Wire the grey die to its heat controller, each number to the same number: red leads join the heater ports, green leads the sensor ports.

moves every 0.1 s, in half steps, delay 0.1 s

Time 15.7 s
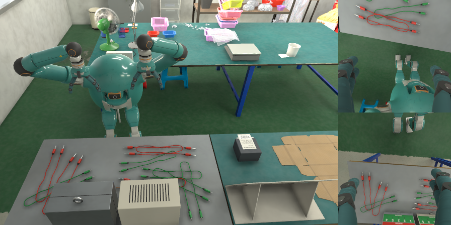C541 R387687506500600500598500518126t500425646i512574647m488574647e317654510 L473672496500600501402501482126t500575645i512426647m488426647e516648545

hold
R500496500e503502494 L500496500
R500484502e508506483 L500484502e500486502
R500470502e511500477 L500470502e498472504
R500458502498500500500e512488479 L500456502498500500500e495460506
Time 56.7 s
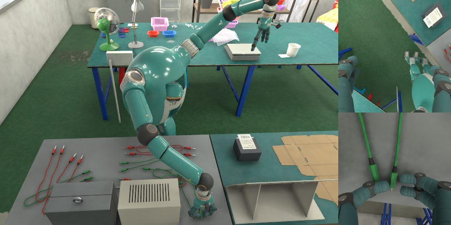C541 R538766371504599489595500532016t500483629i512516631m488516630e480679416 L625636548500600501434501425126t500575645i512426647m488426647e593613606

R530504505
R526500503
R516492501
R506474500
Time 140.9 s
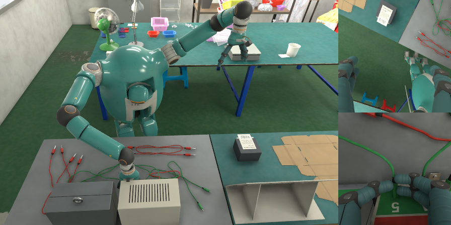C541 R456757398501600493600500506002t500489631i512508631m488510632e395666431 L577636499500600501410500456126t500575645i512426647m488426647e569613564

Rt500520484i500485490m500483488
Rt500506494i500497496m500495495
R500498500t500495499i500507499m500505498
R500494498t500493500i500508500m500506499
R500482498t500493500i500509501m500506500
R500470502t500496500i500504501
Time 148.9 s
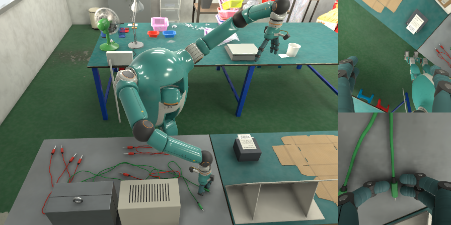C541 R546767405510599494550500587016t500483630i512516630m488516631e474676420 L624636517500600501420500439126t500575645i512426647m488426647e603612579

Ri500500501
hold
Rt500504500i500497501m500496500
Rt500505500i500496501m500495500
Rm500495500
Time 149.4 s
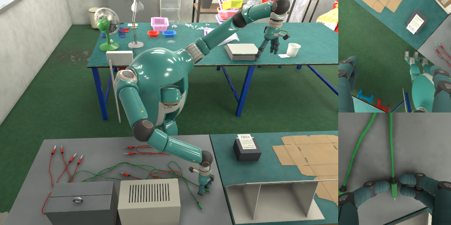C541 R546767405510599494550500587014t500484630i512515630m488516631e475676420 L624636517500600501420500439126t500575645i512426647m488426647e603612579

Rt500504500i500496501m500495500
Rt500498500i500496501m500500499
Rt500499500i500501501m500499499
Rt500508494i500494497m500491495
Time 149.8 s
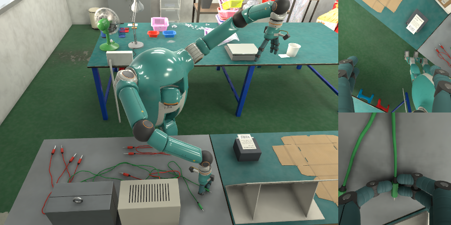C541 R546767405510599494550500587007t500487630i512511630m488512631e475676420 L624636517500600501420500439126t500575645i512426647m488426647e603612579

Rt500519486i500488492m500484490
R498502498t500524481i500482488m500480487
R498494498i500481489m500479487
R498484500
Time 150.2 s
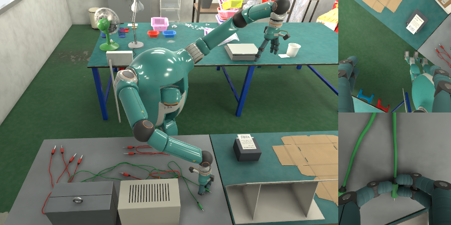C541 R546768405510599494550500587004t500489628i512510628m488510630e475677420 L624636516500600501420500439126t500575645i512426647m488426647e603612579

R500464500t500523481m500479486
R500452500i500481488m500478485
R500460500t500524480
R500476502
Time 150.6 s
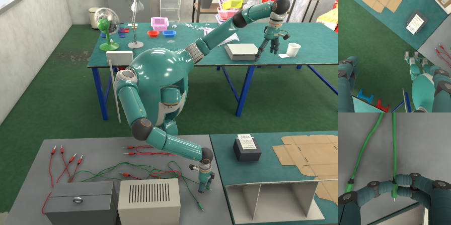C541 R546762404510599494550500587003t500490629i512509629m488510630e473673418 L624636516500600501420500439126t500575645i512426647m488426647e603612579

hold
hold
R500500498
hold
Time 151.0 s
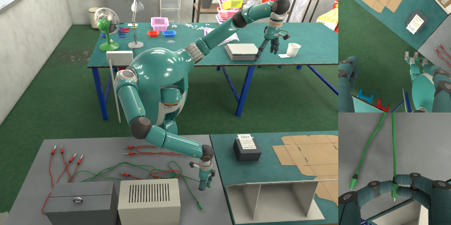C541 R546758405510599494550500587002t500490629i512509629m488510631e472671418 L624636516500600501420500439126t500575645i512426647m488426647e603612579

R500500502
R496500508500502500500
R487498517500506500500
R470492543500512500500
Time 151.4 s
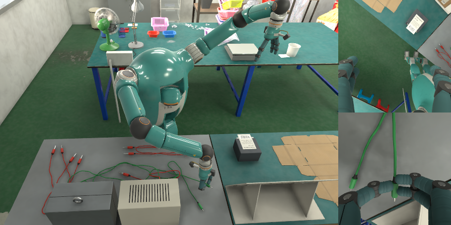C541 R546758405510599494550500586002t500490629i512509629m488510631e472671418 L624636516500600501420500439126t500575645i512426647m488426647e603612579

R453488570500518500500e463468488
R440486589500524502500e460464490
R433486597502528502500e462472492
R431486601502528502500
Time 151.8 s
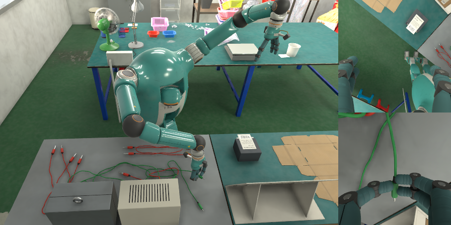C541 R537755419509599492561500579002t500490629i512509629m488510631e464665416 L624636516500600501420500439126t500575645i512426647m488426647e603612579

R431486603502528502500
R431484599502528502500
R430484591502528500500
R423490560502526500500
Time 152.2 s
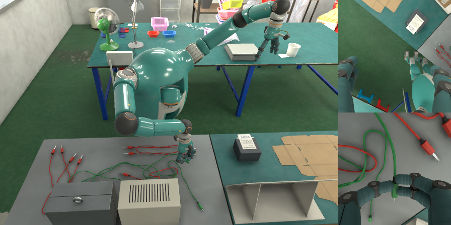C541 R523752438507599491575500567002t500490629i512509629m488510631e458662415 L624636516500600501420500439126t500575645i512426647m488426647e603612579

R413494526502524502500e442490495
R405500485502520502500e412482498
R398502455502518502500e382480506
R393504441502518500500e367478520
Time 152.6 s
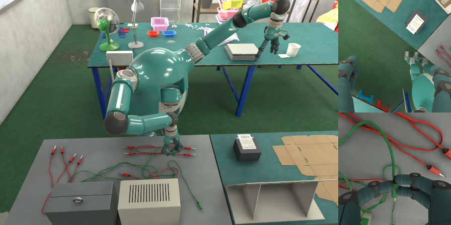C541 R503750447506599491586500550002t500490629i512509629m488510631e445660414 L624636516500600501420500439126t500575645i512426647m488426647e603613579

R391504439500518500500e368472532
R393506439500518502500
R395504437502518502500
R393504437502516502500
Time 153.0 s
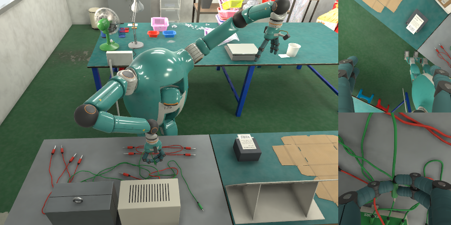C541 R480750435504599491593500538002t500490629i512509629m488510631e416654420 L624636516500600501420500439126t500575645i512426647m488426647e603613579

R391504439500516500500
R395504439500518500500
R395504439500518500500
R395504439500518500500
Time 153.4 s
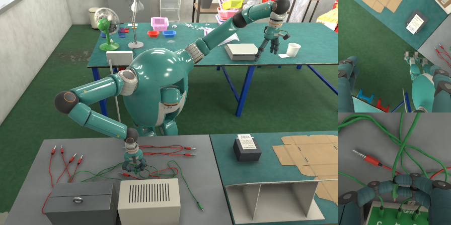C541 R456751421502600491597500525002t500490629i512509629m488510631e395649434 L624636516500600501420500439126t500575645i512426647m488426647e603613579

R401506441500516502500
R420512448500512502500
R444520455500510500500
R471524469
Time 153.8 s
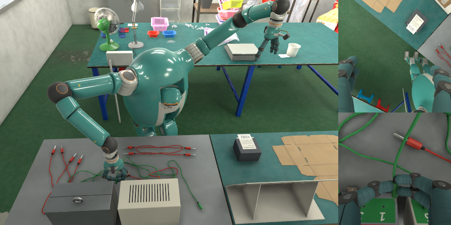C541 R435753409501600491599500514002t500490629i512509629m488510631e387645443 L624636517500600501420500439126t500575645i512426647m488426647e603613579

R491522482
R500512492
hold
R500500500
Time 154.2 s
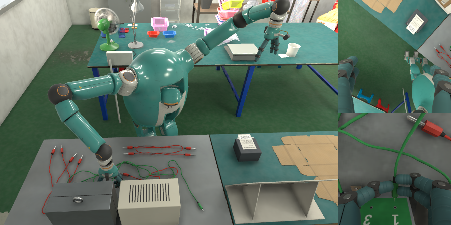C541 R431757404501600491599500512002t500490629i512509629m488510631e388647441 L624636516500600501420500439126t500575645i512426647m488426647e603613579

hold
hold
R500500494
R503498488
R503496482502500500500
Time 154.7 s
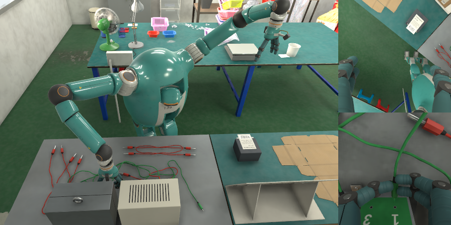C541 R431757403501600491599500512002t500490629i512509629m488510631e389647441 L624636516500600501420500439126t500575645i512426647m488426647e603613579

R503498480
R501498478
R501498480
R501500482
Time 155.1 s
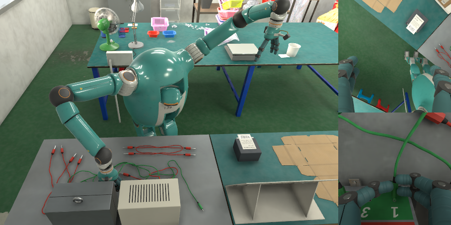C541 R431757399501600492599500512002t500490629i512509629m488510631e390648440 L624636516500600501420500439126t500575645i512426647m488426647e603613579

R501500478
R503498476
R503498470
R503498474
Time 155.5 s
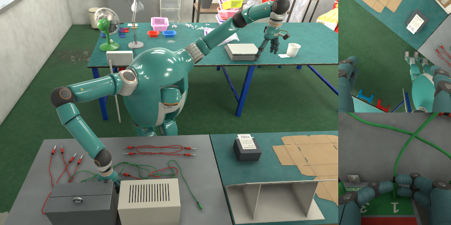C541 R432757396500600493599500512002t500490629i512509629m488510631e391648438 L624636517500600501420500439126t500575645i512426647m488426647e603613579

R503496474
hold
hold
R503496484
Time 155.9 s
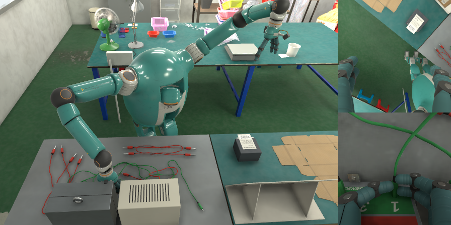C541 R431757396500600494599501512002t500490629i512509629m488510631e392649438 L624636517500600500420500439126t500575645i512426647m488426647e603613579

R502498492
R502498498
R502498504
hold
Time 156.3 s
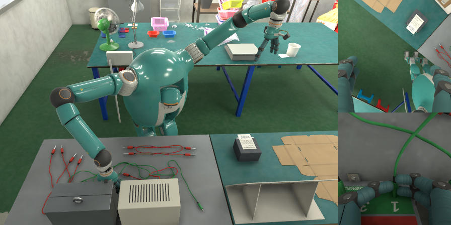C541 R432757396501600492599500512002t500490629i512509629m488510631e391648438 L624636517500600501421500439126t500575645i512426647m488426647e603613579

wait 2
Rt500522482i500482489m500479487
Rt500512491i500491495m500489493
R500498500t500499498i500503500m500501498
R500494500t500494500i500507501m500506499
R500482500t500493500i500508501m500507500
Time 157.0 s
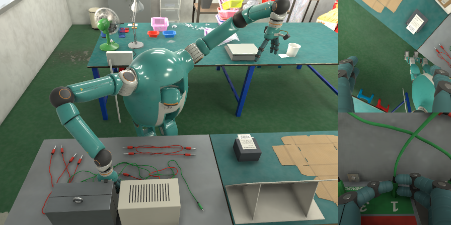C541 R432756396501600492599500512004t500489629i512509630m488510631e391648438 L624636516500600501420500439126t500575645i512426647m488426647e603613579

R500470502t500493501
R499458516t500497500i500502500m500502500
R499446530t500500501
R497442530t500501500i500499500m500499500
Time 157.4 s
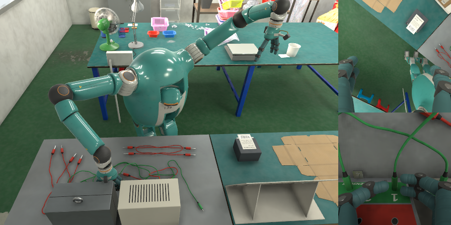C541 R432750398501600492599500512018t500482629i512517631m488517631e388646442 L624636516500600501420500439126t500575645i512426647m488426647e603613579

R499438524502500500500t500501500
R499420512e474490541
R502400504
R514396499500498500500
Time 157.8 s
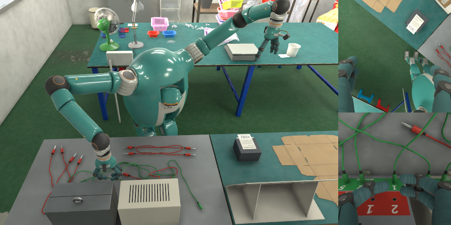C541 R431735403501600492599500512016t500483629i512516630m488516630e383642451 L624636516500600501420500439126t500575645i512426647m488426647e603613579

R530408495500496500500
R567440487500494500500
R599472481500492500500
R617492476500488500500
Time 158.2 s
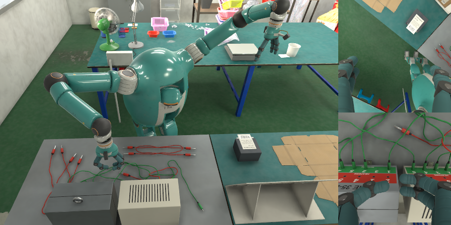C541 R436717402501600491599500513016t500483629i512516630m488516630e382641452 L624636517500600501420500439126t500575645i512426647m488426647e603613579

R623498474498488500500
R627498476498488500500e590506418
R625498478498488500500
R625498476498488498500
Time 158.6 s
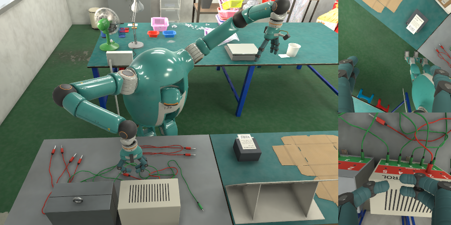C541 R465716396502600491597500523016t500483629i512516630m488516630e399643433 L624636516500600501420501439126t500575645i512426647m488426647e603613579

R625502476498488498500
R625500476498488498500
R627498476498488500500e614508462
R625498476498488500500e618506472
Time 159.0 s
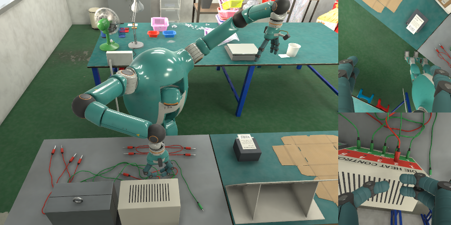C541 R489716391503600491595500531016t500483629i512516630m488516630e422645420 L624636516500600501420501439126t500575645i512426647m488426647e603612579

R625500476496486498500
R625498478496486498500
R619504478498488498500
R605520481498490498500
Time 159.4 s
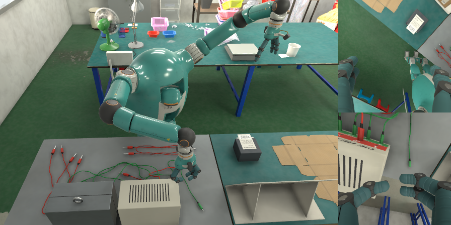C541 R517715385504599490592500540016t500483629i512516630m488516630e449648416 L624636516500600501420501439126t500575645i512426647m488426647e603613579

R583544484498492500500
R549578488e558542509
R520606493498498498500e528552503
R502614496e512558501
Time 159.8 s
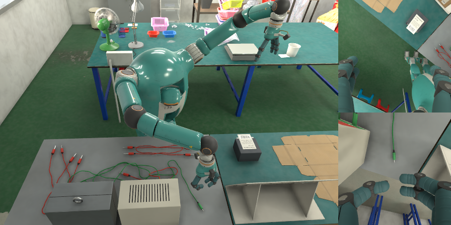C541 R538722382505599490589500546016t500483629i512516630m488516630e469656417 L624636516500600501420501439126t500575645i512426647m488426647e603613579

R500602498e510554502
R500572500
R500538500
R500512500
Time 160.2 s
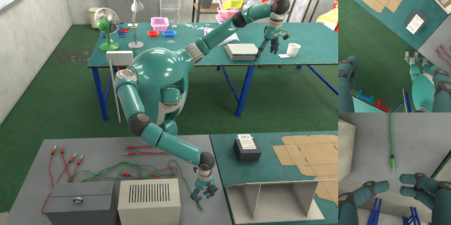C541 R539746381505599490589500547016t500483629i512516630m488516630e472667418 L624636516500600501420500439126t500575645i512426647m488426647e603612579

hold
hold
hold
R498508502
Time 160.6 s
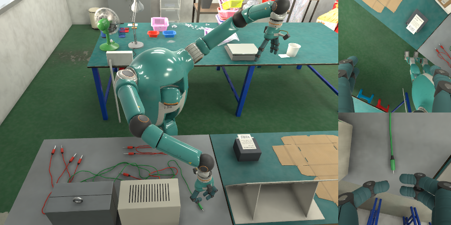C541 R539748381506599489589500547016t500483629i512516630m488516630e472668418 L624636516500600501420500439126t500575645i512426647m488426647e603612579

R496520504
R492542508
R491558512500502500500
R491562512
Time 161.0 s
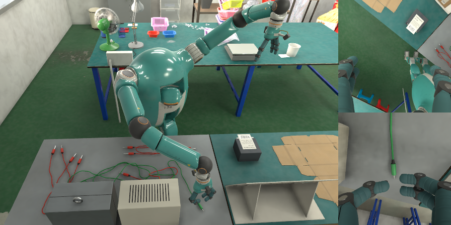C541 R538754382506599489589500546016t500483629i512516630m488516630e471670418 L624636516500600501420500439126t500575645i512426647m488426647e603612579

R494556508
R496544504
R498532502
R500520498
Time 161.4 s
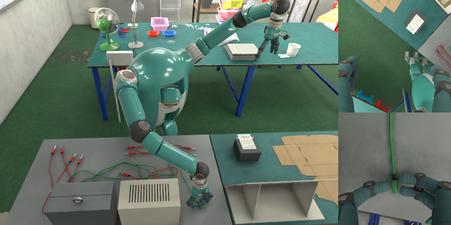C541 R537765384506599489589500546016t500483629i512516630m488516630e471677419 L624636516500600501420500439126t500575645i512426647m488426647e603612579

R500512498
hold
R500504500
hold
Ri500501502
Rt500504500i500497501m500496500
Ri500496501m500495500
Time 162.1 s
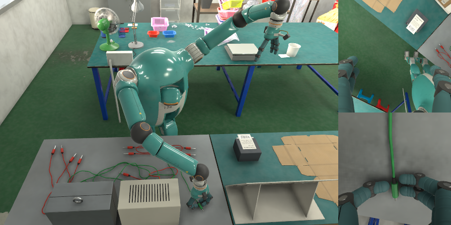C541 R537767384506599489589500546015t500483629i512515629m488516630e472679419 L624636517500600501420500439126t500575645i512426647m488426647e603612579

Rt500505500m500495500
Rt500504500i500496501m500495500
Rt500498500i500496501m500501500
Ri500496501m500501500
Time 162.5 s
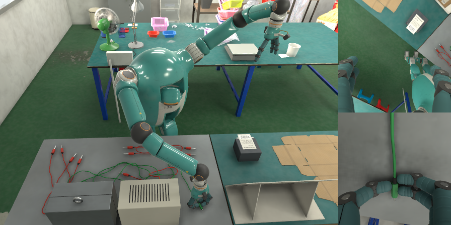C541 R537767384506599489589500546007t500487629i512511630m488512631e472679419 L624636517500600501420500439126t500575645i512426647m488426647e603612579

Rt500509494i500495497m500492495
Rt500519487i500489492m500484490
Rt500525481i500483488m500478486
R498494500i500482488
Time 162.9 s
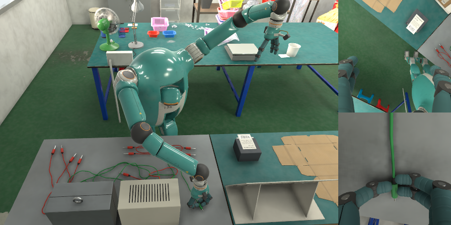C541 R537768384506599489589500546004t500488628i512509629m488510630e472679419 L624636516500600501420500439126t500575645i512426647m488426647e603612579

R498484500i500482489e498482496
R500464500t500523482m500478486
R500452500t500523481i500481488
R500460500
